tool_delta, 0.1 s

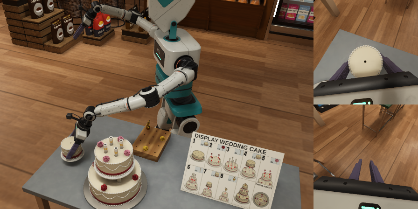R -539 825 1927, -61 78 -11, -17 0 99, 30. L -416 1099 1096, -50 86 -9, -18 0 98, 99. Base. Camera 1979, 2 59 81, 100 -4 0

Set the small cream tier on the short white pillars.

R499500499500500500500 L504491447499500501491 B500500500
